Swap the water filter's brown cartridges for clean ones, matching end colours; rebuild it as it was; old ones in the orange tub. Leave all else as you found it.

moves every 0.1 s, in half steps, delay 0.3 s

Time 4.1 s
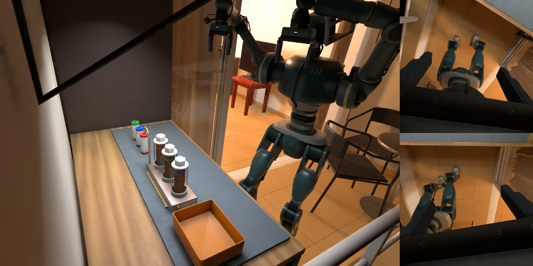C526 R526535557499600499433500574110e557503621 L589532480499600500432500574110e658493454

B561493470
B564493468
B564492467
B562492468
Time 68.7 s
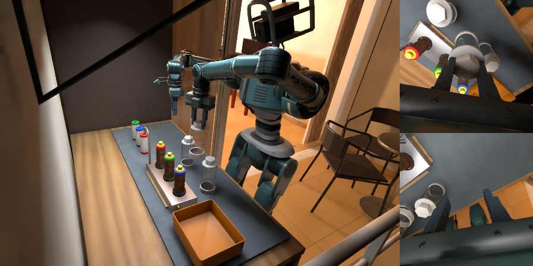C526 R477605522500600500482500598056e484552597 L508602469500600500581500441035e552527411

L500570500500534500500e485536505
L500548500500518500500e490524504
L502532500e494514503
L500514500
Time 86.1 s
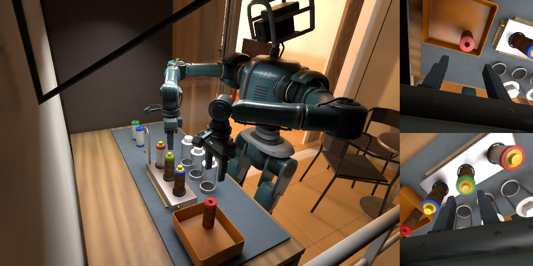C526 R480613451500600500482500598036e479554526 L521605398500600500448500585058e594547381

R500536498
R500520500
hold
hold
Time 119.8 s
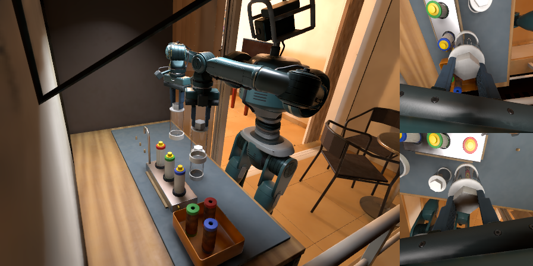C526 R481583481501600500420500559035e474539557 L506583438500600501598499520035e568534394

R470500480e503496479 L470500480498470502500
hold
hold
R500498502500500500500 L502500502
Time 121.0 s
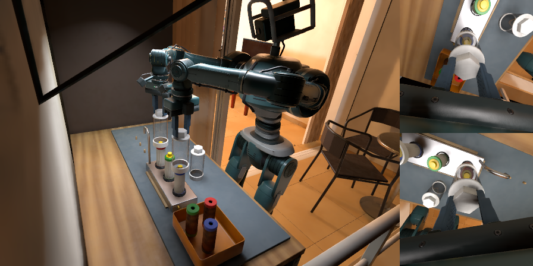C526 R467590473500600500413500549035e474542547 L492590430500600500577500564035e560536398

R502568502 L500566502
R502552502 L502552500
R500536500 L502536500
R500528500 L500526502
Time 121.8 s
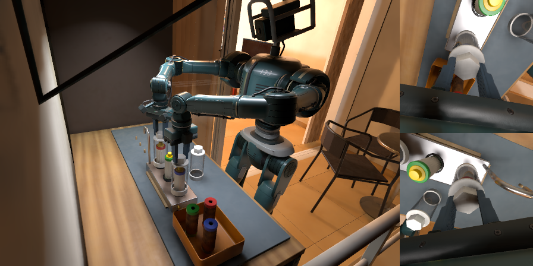C526 R467614473499600500413499549035e473554547 L492615430500600500577501564035e559548397

R500512502500586498500 L500504502502588500500
R502512500500606498500e498500502 L500504502502608500500
R502502500500606498500e498496498 L500504502502608500500
R502502500502606498500 L500504502502610498500
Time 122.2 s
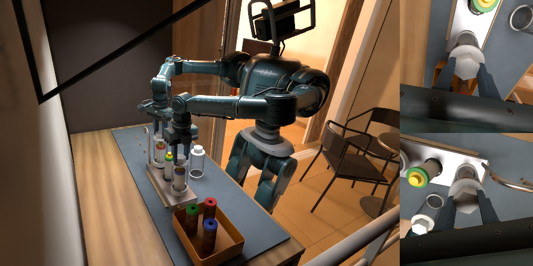C526 R467615473500600500431500573036e473555548 L492615430499600500593501537035e559549397

R502502500502604498500 L500504502502608498500
R502502500502604498500 L500504502502610498500
R502502498502606498500 L500504502502612498500e496502503
R502502498502606498500 L500504502502610498500
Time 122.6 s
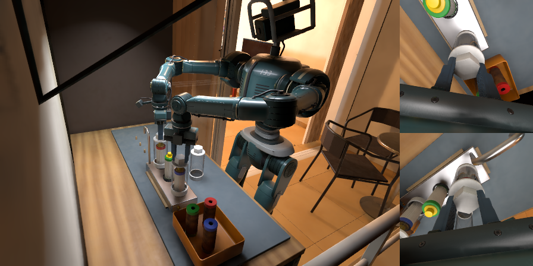C526 R467615473499600500501500600035e473554548 L492615430499600500592501461035e559550397

R502502498502606498500e499496496 L500504502500608498500
R502502498502606498500 L500504502500608498500
R502502498502604498500 L500504502500608498500
R502502498501606496500 L500504500500610498500
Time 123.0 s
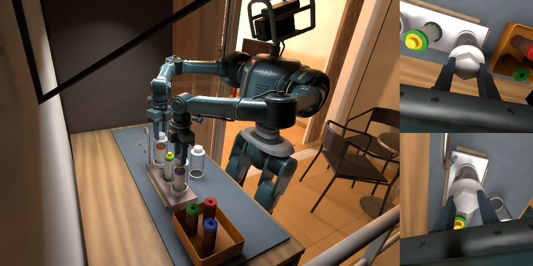C526 R467615473499600500565501576035e473554548 L492615430499600500544500410035e559550396

R502502498501604496500 L500504500500608498500
R502502498501606496500e501496496 L500504500500610498500e496504503
R502502498501606496500 L500504500500610498500
R500502498501606496500 L500504500500610498500
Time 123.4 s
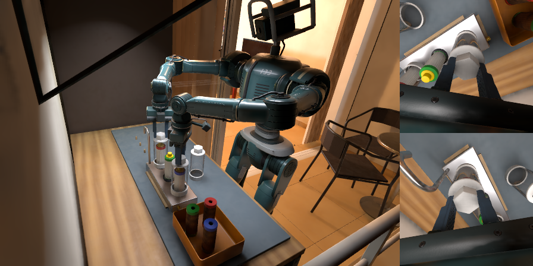C526 R467615473499600500600501509035e473554548 L492615430499600500467500406035e559551396

R500502498500606498500 L500504500500610500500
R500502498500604498500 L500504500500608500500
R500502498500606498500 L500504500500610500500
R500502498500606498500 L500504500500610500500
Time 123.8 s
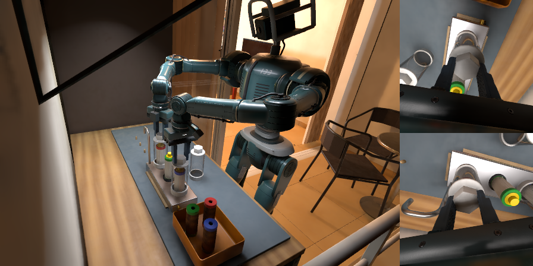C526 R467615473499600500571501430035e473553548 L492615430500600500406500467035e559552396

R500502498500606498500 L500504500500610500500
R500502498500606498500 L500504500500608500500
R500502498500604498500 L500504500500608500500
R500502498500604498500 L500504500500608500500
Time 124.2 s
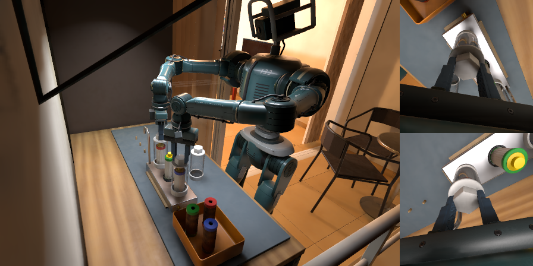C526 R468615473499600500511500401035e473553548 L492615430500600500407500536035e559553396

R500502498499606496500e500490498 L500504500500610500500e500504498
R500502498499604496500 L498504500500608500500
R500502500500600498500 L498504500500602500500
R500502500500564498500 L498502500500566500500
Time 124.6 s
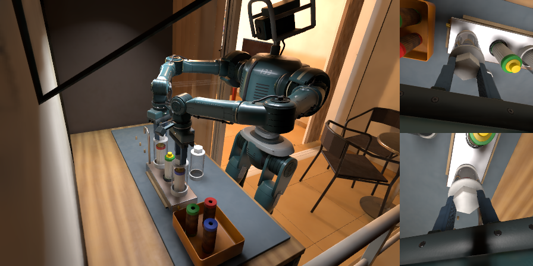C526 R467615473499600500438499421035e473553548 L492615430500600500460500592035e559553396

hold
R500502500500504498500 L500502500500506500500
hold
hold
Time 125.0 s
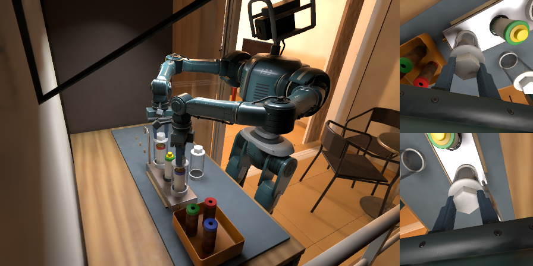C526 R467615473499600500406499467035e473552548 L492615430500600500517500598035e559554396

R500502500500500498514 L498504500500498500514
hold
hold
L500500500
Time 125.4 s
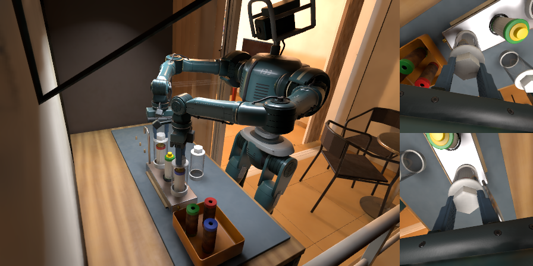C526 R467615473499600500405499468036e473552548 L492615430500600500519500598035e559554396

R500500500500492500500 L502498500500494500500
R500500500500454500500 L500498500500456500500
R500500500500414500500e502502500 L500500500500414500500e500490500
R500500500500394500500 L500500500500394500500
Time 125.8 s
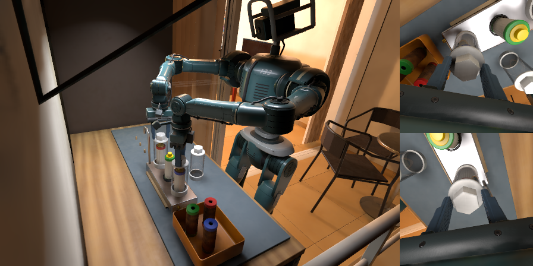C526 R467616473500600500406500467049e473552548 L492616430500600500517500598049e559554396

R500500500498390500500 L500500500500392500500
R500500500498390500500 L500498500500392500500
R500502500498392500500 L500500500500390500500
R500500500498392500500 L500500500500390500500
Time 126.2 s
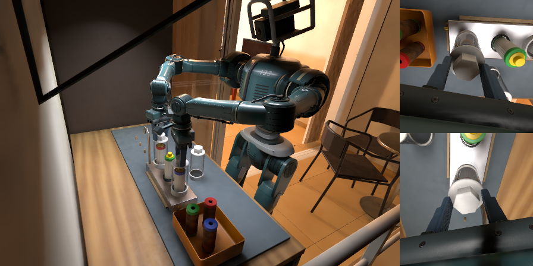C526 R467616473500600500442500419049e473553547 L492616430500600500458500591049e559553396

R500500500498390500500e500496502 L500502500500390500500
R500500500498390500500 L500500500500392500500
R500500500498392502500 L500500500500392500500
R500500500498390502500 L500500500498390500500e502490500
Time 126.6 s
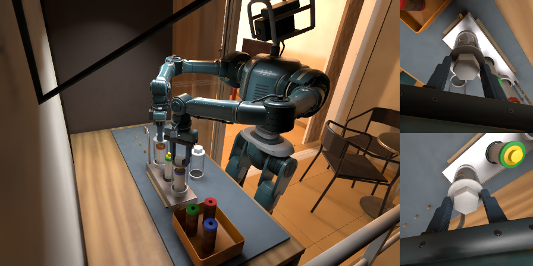C526 R467616473500600500519500402049e473554548 L492616430500600500405500532049e559553396

R500500500500390500500 L500500500498388500500
R500500500500392500500 L500500500500392500500
R500500500498390500500 L500502500500392500500
R500500500498390500500 L500500500500392500500
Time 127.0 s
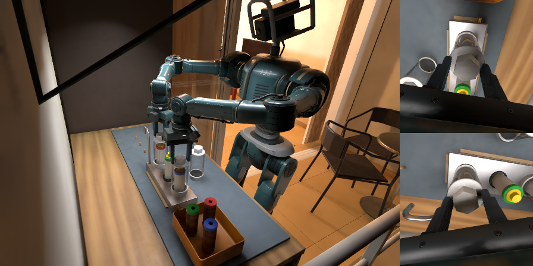C526 R467616473500600500589500454049e473553548 L492616430500600500416500445049e559552396

R500500500498392500500 L500500500500390500500
R500500500500392500500 L500500500500390500500
R500500500500390500500e500494498 L500500500500390500500e496494503
R500500500498390500500 L500500500500390500500
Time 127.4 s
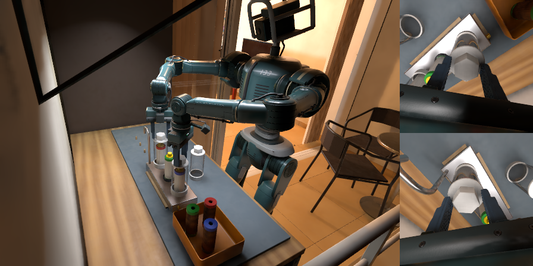C526 R467616473500600500597500522049e473554548 L492616430500600500471500404049e559552396

R500500500498392500500 L500500500500392500500
R500500500498392500500 L500500500500392498500
R500500500500392500500 L500500500500392498500
R500500500500390500500 L500500500498390500500
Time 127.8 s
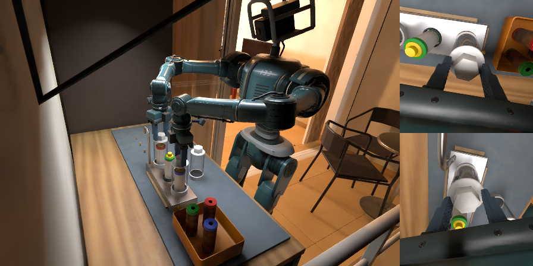C526 R467616473500600500551500586049e473554548 L492616430500600501550501413049e559551396

R500500500498390500500 L500500500498392500500e498486502
R500500500498390500500 L500500500500392500500
R500500500498398500500 L500500500500396500500
R500502500500436500500 L500500500500434500500
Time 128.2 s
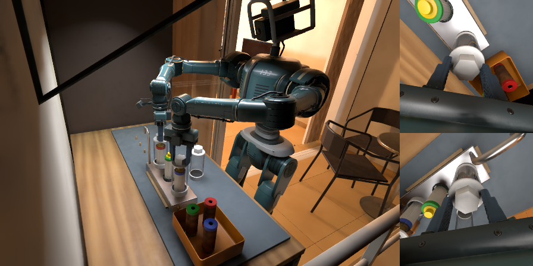C526 R467616473500600500474500597049e473554548 L492616430500600500597500475049e559551397

R500500500500476500500 L500500500500476500500
R500500500
R500500500500500500460 L500500500500500500460
R500500500500500502460 L500500500500500500460
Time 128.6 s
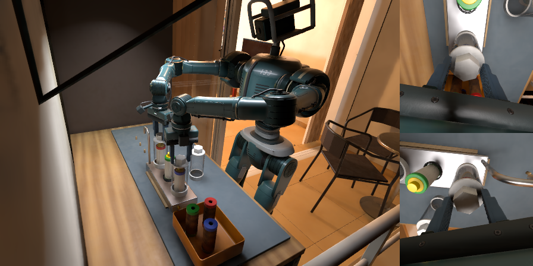C526 R467616473500600500424500566049e473555548 L492616430500600500594500534049e559549397

R500500500500500500460 L500500500500500500460
R500500500500500500461 L500500500500500500464
hold
hold
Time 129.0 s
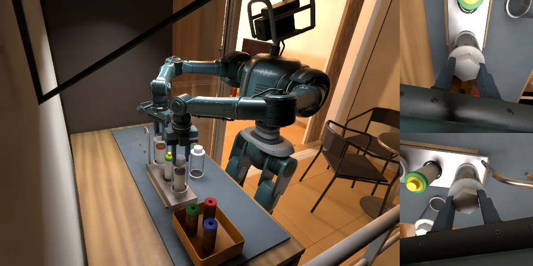C526 R467616473500600500424500565036e473555548 L492616430500600500594500534036e559549397

R500500500500508500500 L500500500500508500500
R500500500500546500500 L500500500500546500500
R500500500500586500500 L500500500500586500500
R500500500500604500500e500494500 L500500500500604500500e500502500
R500500500502608500500 L500500500500608500500
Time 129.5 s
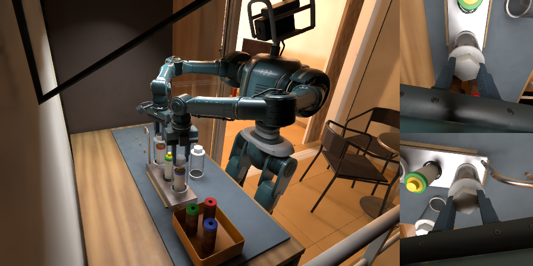C526 R467616473500600500426500567035e473555548 L492616430500600500595500532035e559549397

R500500500502608498500 L500500500500608500500
R500500500502610498500 L500500500500610500500
R500500500502610498500 L500500500500610500500
R500500500502608500500 L500500500500610500500
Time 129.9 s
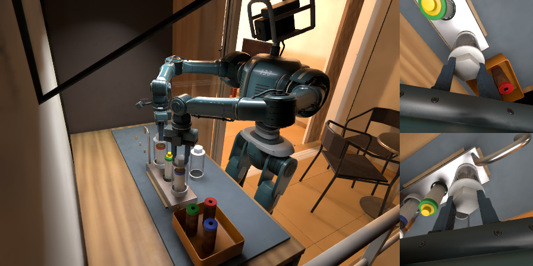C526 R467616473500600500486500599035e473554548 L492616430500600500593500464035e559550397

R500500500502610498500 L500500500500610500500
R500500500502608498500 L500500500500608500500
R500500500502608498500e499494494 L500500500502608500500
R500500500504610497500 L500500500502610500500
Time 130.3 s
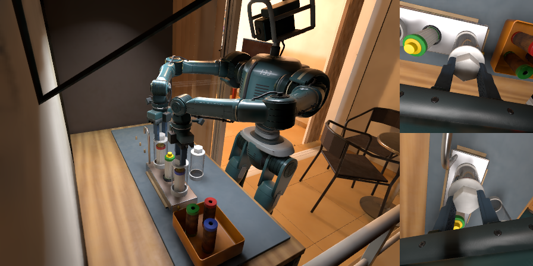C526 R467616473499600499562501579035e473554548 L492616430500600500537500407035e559551396

R500500500504610497500 L500500500500610500500
R500500500502608498500 L500500500502608500500
R500500500502610498500 L500500500502610498500
R500500500501608496500 L500500500500608498500
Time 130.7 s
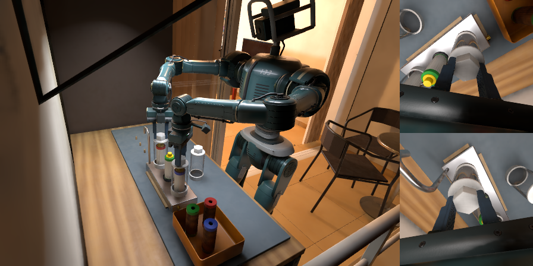C526 R467616473499600499599501510035e473554548 L492616430500600500459500409035e559552396

R500500500501608496500e500494498 L500500500500608498500e500502502
R502500500502608498500 L500500500500608498500
R502500500502610498500 L500500500500610498500
R500500500502610498500 L500500500500610498500
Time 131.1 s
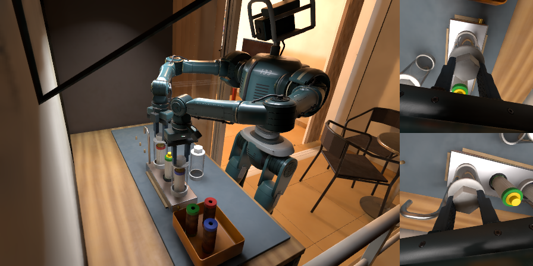C526 R467616473499600500576501435035e473554548 L492616430499600500406499466035e559553396

R500500500502608498500 L500500502500608498500e498494502
R502500500502608498500 L500500502500608498500
R502500500502610498500 L500500500500610498500
R502500500502610498500 L500500500500610498500
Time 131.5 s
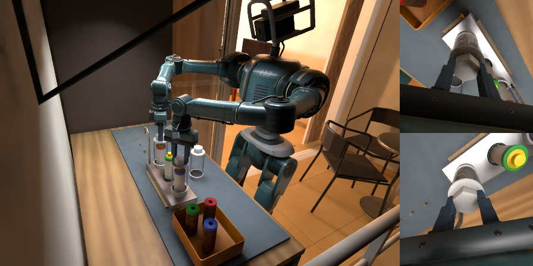C526 R467616473499600500506500400035e473553548 L492616430499600500410499544035e559553396

R502500500502610498500 L500500500500610498500
R500500500502602498500 L500500500500602498500
R500500500500564498500 L500500500500564498500
L500500500500524498500
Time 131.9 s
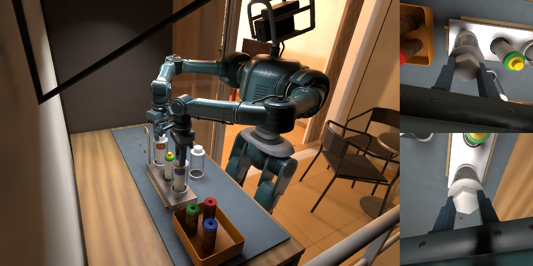C526 R467616473499600500432499426035e473553548 L492616430499600500470500595035e559553396

hold
hold
R502500500500500498514 L502500500500500498514
hold
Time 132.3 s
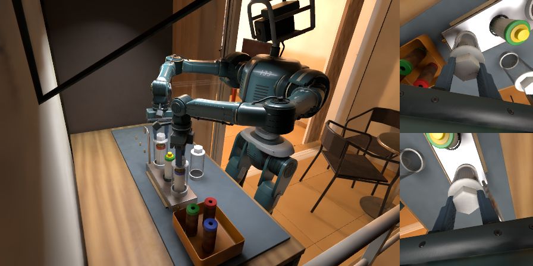C526 R467616473499600500406499467035e473553548 L492616430499600500518500598035e559554396

hold
R500500500500500498500 L500500500500500500500
R498500500500494498500 L500500500500492500500
R498500500500456500500 L500500500500456500500
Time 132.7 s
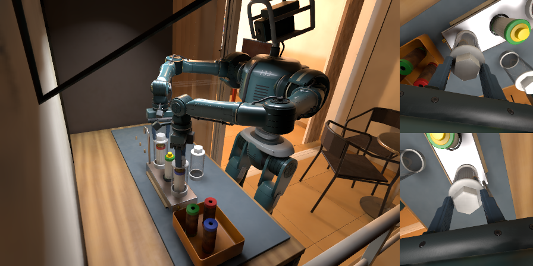C526 R468616473499600500406499467049e473553548 L492616430500600500518500598049e559554396

R500500500500414500500e500498500 L500500500500416500500
R500500500500394500500 L500500500500394500500
R500500500498392500500 L500500500500392500500
R500502500498392500500 L500502500500392500500
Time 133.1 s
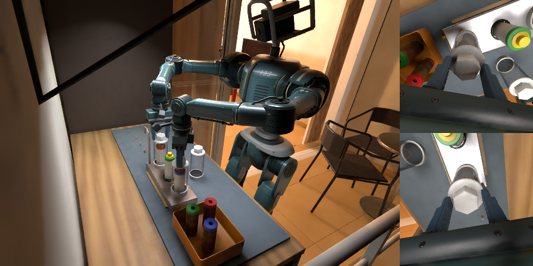C526 R467616473500600500415500447049e473553548 L492616430500600500496500600049e559554396

R500500500498390500500 L498500500500390500500
R500500500498390500500 L500500500500390500500
R500500500498390500500e500502500 L500500500500390500500e498492502
R500500502498390500500 L500500500500390498500
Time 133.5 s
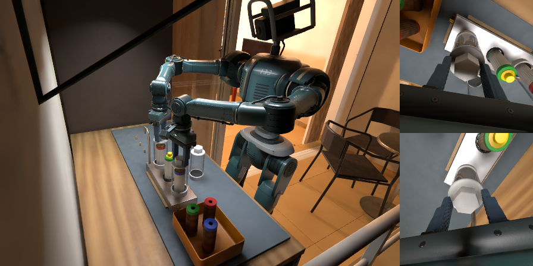C526 R467617473500600500478500402049e473553548 L492616430500600500426500567049e559553396

R500498500498390500500 L500498500500390498500
R500500500498390500500 L500498500500390500500
R500500500498390502500e500494500 L500500500498390500500e502500500
R500500500498392502500 L500500500498392500500
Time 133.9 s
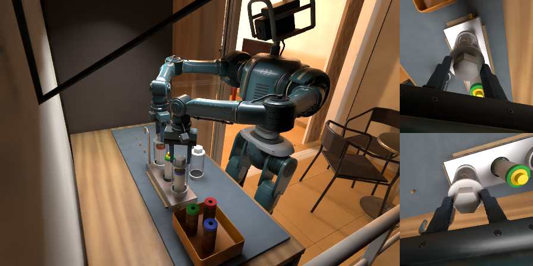C526 R467616473500600500556500417049e473554548 L492617430500600500400500493049e559552396

R500498500498392500500 L500500502500392500500
R500500500500392500500 L500500500500392500500e500494500
R500500500500390500500 L500500500500390500500
R500500500498390500500 L500500500498390500500
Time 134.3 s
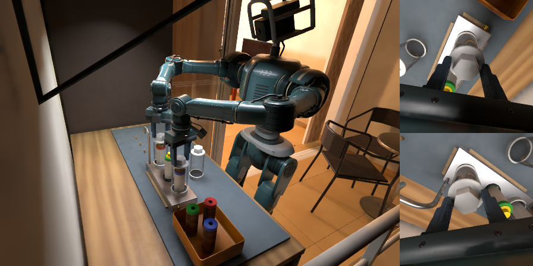C526 R467616473500600500599500483049e473554548 L492616430500600500436500423049e559553397

R500500500498392500500 L500502500500392500500
R500500500498392500500 L500500500500392500500
R500500500500392500500 L500500500500392500500e496494503
R500502500500392500500 L500500500500392500500
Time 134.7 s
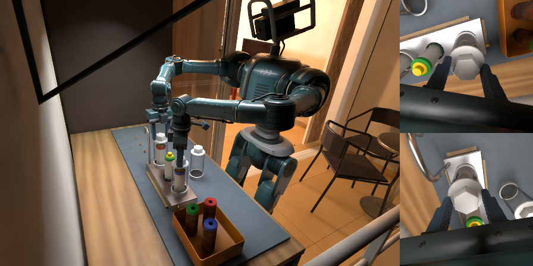C526 R467616473500600500580500559049e473554548 L492616430500600500512500401049e559552397

R500500500498390500500 L500498500500390500500
R500500500498390500500 L500498500500390498500
R500500500498392500500e498494500 L500500500500392498500
R500500500500392500500 L500502500498392500500
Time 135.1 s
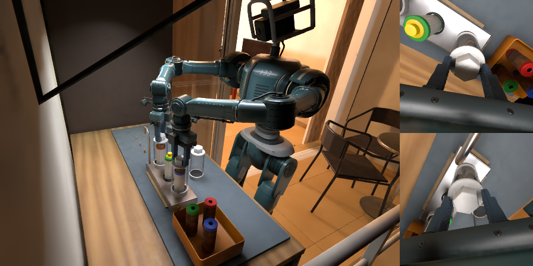C526 R467616473500600500513500599049e473555548 L492616430500600501580501439049e559551397

R500500500500398502500 L500500500498398500500
R500500500500434500500 L500500500500434500500e496494503
L500500500
R500500500500496500500
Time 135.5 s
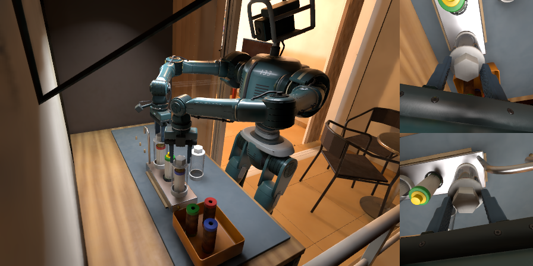C526 R467616473500600500438500579049e473554548 L492616430500600500599500515049e559550397

R500500500500500500460 L500500500500500500460
R500500500500500500460 L500500500500500500460
R500500500500502500460 L500500500500500500460
R500500500500502500464 L500500500500500500464
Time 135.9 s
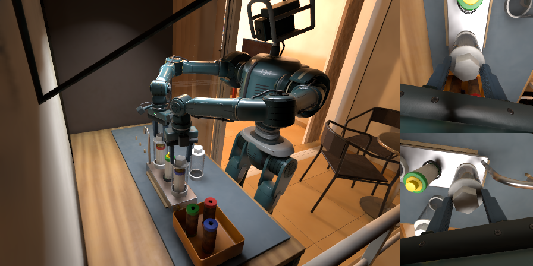C526 R467616473500600500424500565048e473554548 L492616430500600500594500533049e559550397

R500500500500508500500 L500500500500508500500
R500500500500544500500 L500500500500546500500
R500500500500584500500 L500500500500586500500
R500500500502606500500 L500500500500606500500
